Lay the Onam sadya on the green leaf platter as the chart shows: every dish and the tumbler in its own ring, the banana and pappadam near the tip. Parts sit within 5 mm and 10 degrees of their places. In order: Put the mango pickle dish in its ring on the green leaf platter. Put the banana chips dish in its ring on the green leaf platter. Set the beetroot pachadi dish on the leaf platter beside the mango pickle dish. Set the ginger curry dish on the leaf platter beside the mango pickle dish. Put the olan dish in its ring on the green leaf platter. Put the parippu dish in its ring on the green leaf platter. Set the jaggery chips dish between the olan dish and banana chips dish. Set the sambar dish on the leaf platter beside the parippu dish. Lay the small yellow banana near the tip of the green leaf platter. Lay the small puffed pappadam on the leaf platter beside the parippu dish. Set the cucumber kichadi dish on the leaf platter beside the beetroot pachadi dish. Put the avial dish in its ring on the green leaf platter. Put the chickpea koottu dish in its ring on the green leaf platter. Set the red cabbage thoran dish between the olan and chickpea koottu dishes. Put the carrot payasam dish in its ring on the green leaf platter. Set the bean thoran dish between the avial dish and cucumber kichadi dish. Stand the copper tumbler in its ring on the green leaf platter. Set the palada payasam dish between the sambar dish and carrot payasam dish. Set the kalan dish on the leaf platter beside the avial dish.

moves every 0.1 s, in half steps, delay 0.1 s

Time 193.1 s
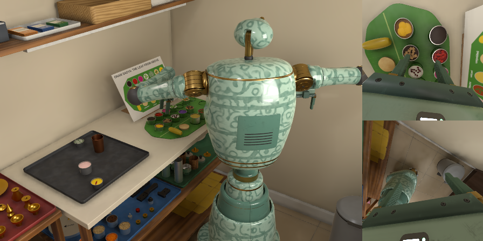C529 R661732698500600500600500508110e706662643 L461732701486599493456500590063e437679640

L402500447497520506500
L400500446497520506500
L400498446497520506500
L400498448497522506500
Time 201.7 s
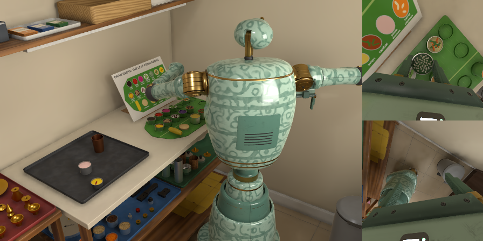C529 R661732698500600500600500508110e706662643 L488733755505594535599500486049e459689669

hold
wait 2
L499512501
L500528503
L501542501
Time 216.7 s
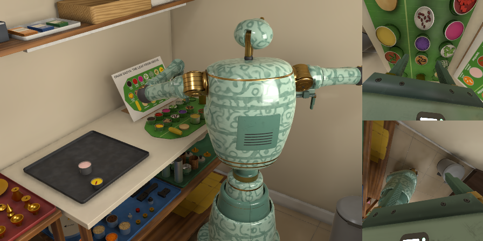C529 R661732698500600500600500508110e706662643 L488725719512599512433499574069e444684652

L429502412496500502500
L427502411494500503500
L426500412
L427500414496500502500
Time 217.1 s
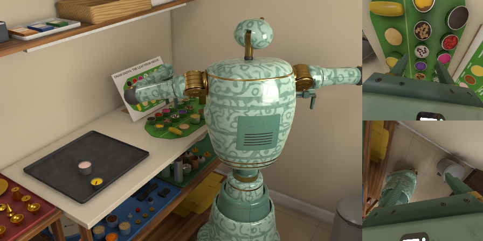C529 R661732698500600500600500508110e706662643 L473725700510599510433499574069e433673631

L429500412496500502500
L430500413
L429500415496500502500
L427498414
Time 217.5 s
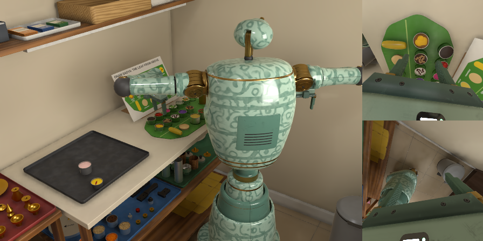C529 R661732698500600500600500508110e706662643 L459725683508599508433500574069e431648612

L430498416
L429498415497500503500
L429500415
L432500415496500502500
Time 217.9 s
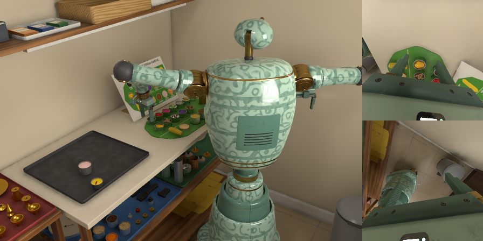C529 R661732697500600500600500508110e706662643 L443725664507600506433500574069e437630599

L430498416e526472451
L430500416497500503500e524484451
L429500415
L429500415497502503500
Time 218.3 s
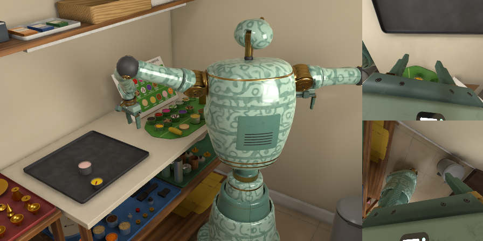C529 R661732698500600500600500508110e706662643 L428725645505600505433500574069e443625588

L429500415
L429500415497500503500
L430498416
L430498416497500503500
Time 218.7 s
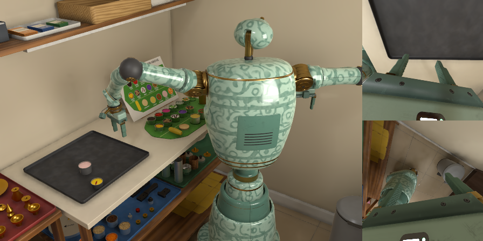C529 R661732697500600500600500508110e706662643 L412726627504600504433500574069e446626581

L430500416496500504500
L429500418
L428500416497500503500
L429500418497500503500
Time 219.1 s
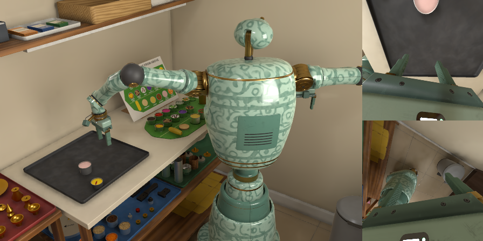C529 R661732697500600500600500508110e706662643 L396726608502600502433500574069e447632576

L436500425497500503500
L441502431496500504500
L453514448
L466524463
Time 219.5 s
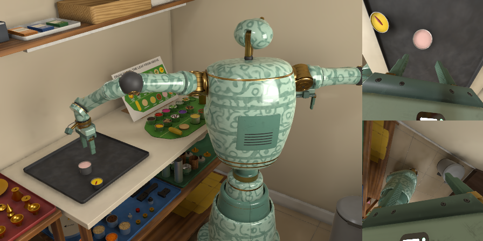C529 R661732697500600500600500508110e706662643 L383726591501600501433500574069e444640576

L481526479
L491522492
L496512499
L500504500
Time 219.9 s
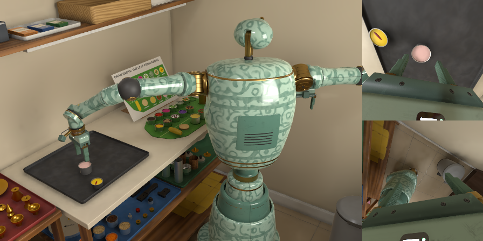C529 R661732697500600500600500508110e706662643 L379732587500600501433500574069e443644577

hold
hold
hold
L501514499
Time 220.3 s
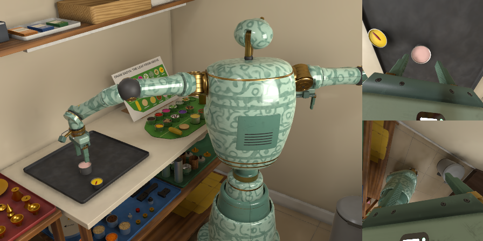C529 R661732697500600500600500508110e706662643 L379732587500600500433500574069e443644577

L503530497
L504544496
L504554496
L503546497
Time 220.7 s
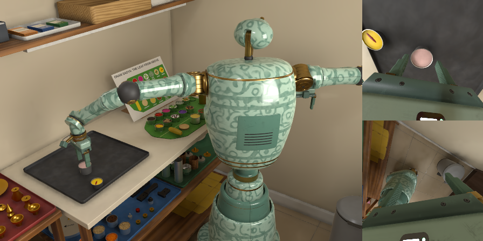C529 R661732697500600500600500508110e706662643 L380742586500600500433500574069e441650578

L500530500
L501516499
L501506499
L500502500
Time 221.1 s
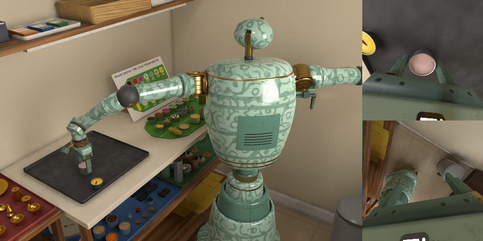C529 R661732697500600500600500508110e706662643 L380746586500600500433500574069e441652579

hold
hold
L500498500500500500483
hold
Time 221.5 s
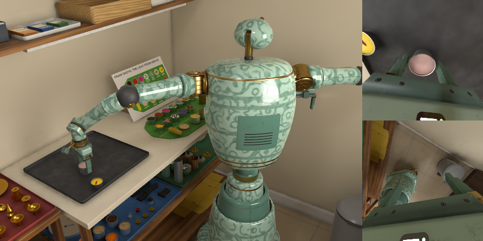C529 R661732697500600500600500508110e706662643 L380746586500600500433500574057e441653579

hold
hold
L501500499500500500492
hold
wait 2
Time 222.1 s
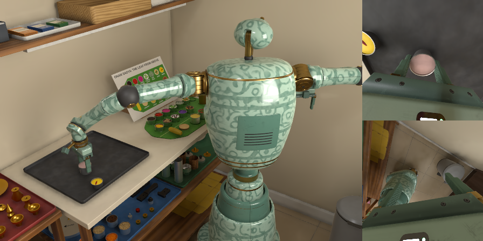C529 R661732697500600500600500508110e706662643 L380746586500600500433500574057e441653579

L500486500500500500490
L500470500
L503450500
L506436505
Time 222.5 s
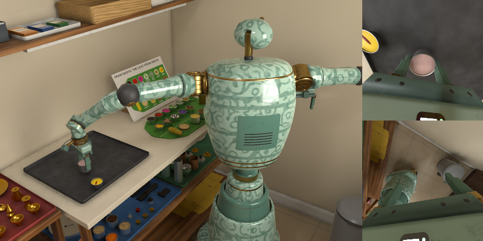C529 R661732697500600500600500508110e706662643 L380740587500600500433500574057e442648577

L518436519499502499500
L530448533
L543468551501502499500
L556484566501504499500
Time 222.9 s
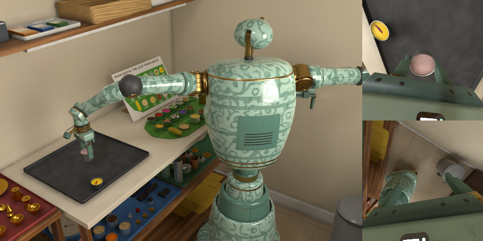C529 R661732697500600500600500508110e706662643 L386729594500600499434500575057e446638575

L566492575501506499500
L571498579501506499500
L572500581501504499500
L572500578501504499500
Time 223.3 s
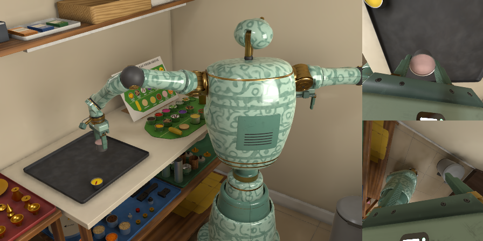C529 R661732697500600500600500508110e706662643 L401728611500600499437500578057e447629577

L574500579501504499500
L574500579501506499500
L574500579501506499500
L574500577500504500500
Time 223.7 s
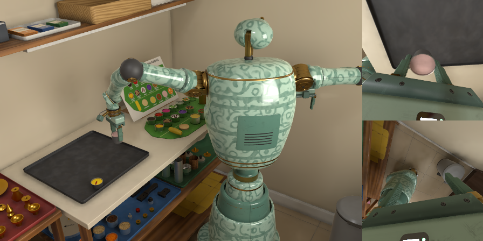C529 R661732697500600500600500508110e706662643 L419728631500600499441500581057e446625584

L575500575500504500500
L576500576501506499500
L575500575501506499500
L575498575501504499500
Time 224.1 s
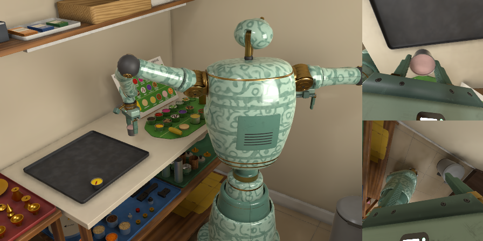C529 R661732697500600500600500508110e706662643 L436728648500600499444500583057e441625593

L576498576501504499500
L576500574500506500500
L576500574500506500500
L576498574503504500500
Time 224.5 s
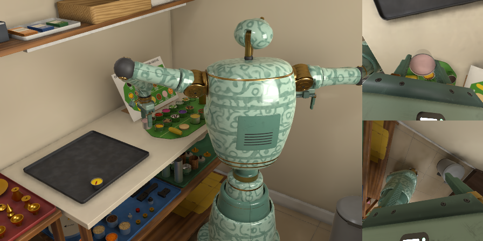C529 R661732698500600500600500508110e706662643 L451728663500600499447501585057e435634605

L578498572503504500500
L580500572501506499500
L579500571500506500500
L579500574500504500500e512654584
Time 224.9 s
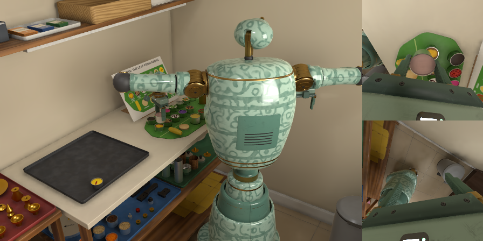C529 R661732697500600500600500508110e706662643 L469728679500600499451501587057e430661619

L580498572501504501500
L583498572501506501500
L583500569501506501500
L582498568501506501500
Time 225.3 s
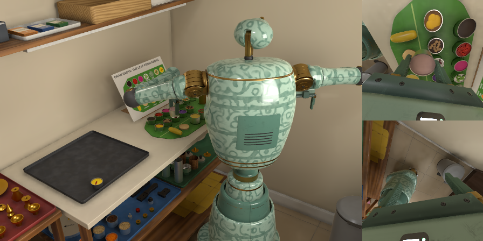C529 R661732698500600500600500508110e706662643 L487728695500600499454501589057e439684641

L583498566500506500500
L585498568501506499500
L583498566503506500500e568522582
L584500565e575520578
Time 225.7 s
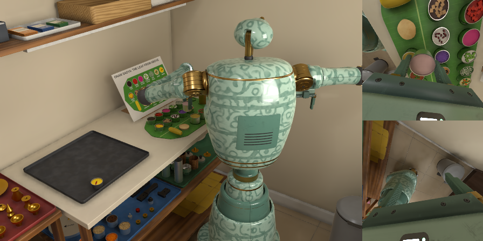C529 R661732698500600500600500508110e706662643 L507728712500600499458500591057e454689662

L586500563501504499500
L584500562501506499500
L580500558
L570500551501504499500
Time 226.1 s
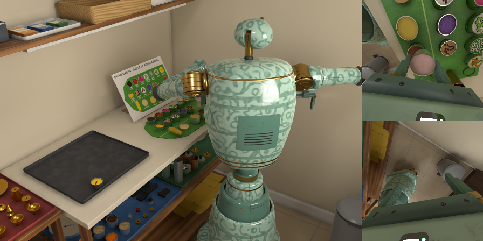C529 R661732698500600500600500508110e706662643 L524728724500600499460501592057e472690678

L557506542501504499500e568510530
L544512532
L528518520501502499500
L512520508
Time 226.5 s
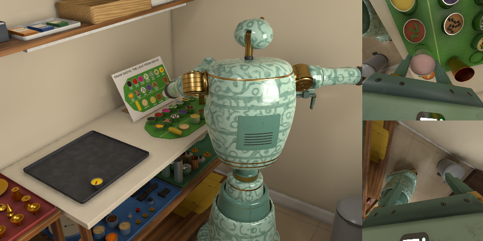C529 R661732698500600500600500508110e706662643 L534730731500600499463501593057e484692683

L501514501
hold
hold
hold
hold
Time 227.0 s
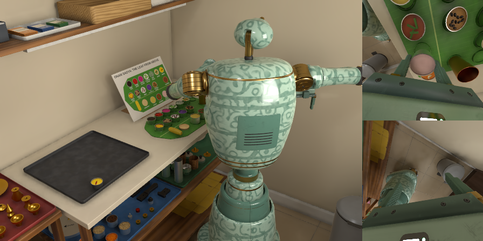C529 R661732698500600500600500508110e706662643 L534732732500600500463500593057e485693682

L500512500
L501528499
L501544499
L501552499
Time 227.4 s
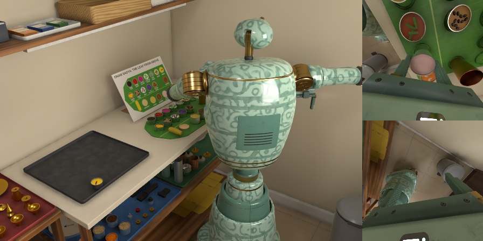C529 R661732698500600500600500508110e706662643 L535738732500600499463501593057e486697680

L500544497
L500530497
L499516499
L500506500500500500514
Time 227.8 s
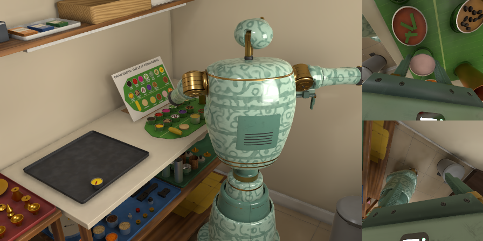C529 R661732698500600500600500508110e706662643 L535746732500600500463501593057e487701678

hold
L501500499
hold
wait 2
L499486499501500501500
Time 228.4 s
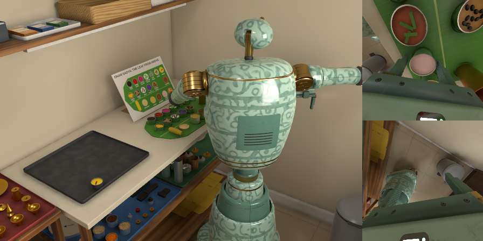C529 R661732698500600500600500508110e706662643 L535746732500600499463501593071e487701678

L497470497e493492505
L493452496e485484508
L487442491501502499500e473474508
L477454481501504499500
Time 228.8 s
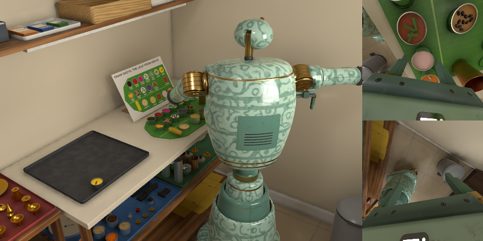C529 R661732698500600500600500508110e706662643 L533736730500600501464499593071e484697680

L464472472500506497493
L449488458500508494500
L436496446500508494500
L425500433500510494500
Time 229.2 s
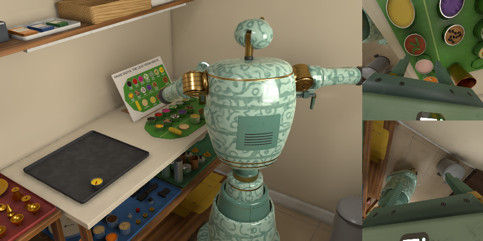C529 R661732698500600500600500508110e706662643 L523733722503600502469499595064e470696673

L422500425501512493500e416510420
L421500421501512493500e420506410
L422500419500512494500e424494405
L423500418498514493500e427484399
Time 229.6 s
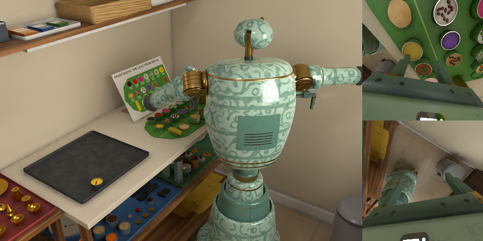C529 R661732698500600500600500508110e706662643 L506733705508600503477499597064e452697654

L425502416500514492500e429474391
L426502415500512492500e435460385
L428500416498512493500
L439500427500510494500
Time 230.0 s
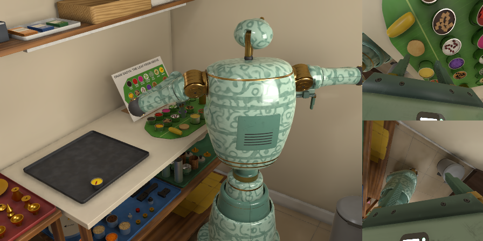C529 R661732698500600500600500508110e706662643 L490733687515599503487499599064e438688629

L451500438498508496500
L455500442498508496500e463344452
L458498445498508496500e477288487
L460496449500510494500e504302504
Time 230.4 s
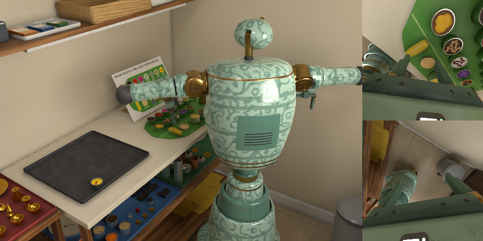C529 R660732697500600500600500508110e706662643 L480733674518598501493500600064e430655618

L460496449500508494500e520358494
L453498442500508494500e522402471
L443498426501510493500e528418461
L435498415501510493500e531428449
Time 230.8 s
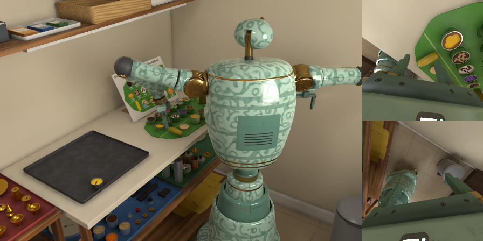C529 R661732698500600500600500508110e706662643 L470733661522597501501499600064e435630613

L434498409498512493500e528448444
L437498409498514493500
L437498412498514493500
L437500409497514492500
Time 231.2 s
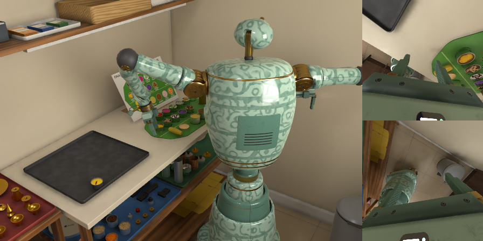C529 R661732697500600500600500508110e706662643 L453732639528596498510499599064e441621600

L437500406497514492500
L439498407498514493500
L439498407498514493500
L439498407495514493500
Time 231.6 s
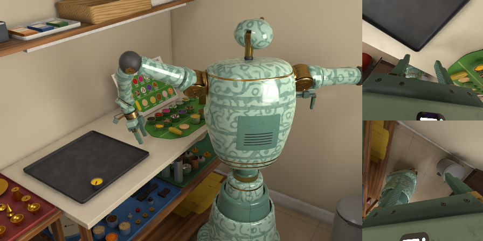C529 R661732697500600500600500508110e706662643 L441732621532594495519498598064e445621588

L439500410495516493500
L437498409497516494500e505522469
L437498406497514494500e507538454
L437498406495514493500e508552447
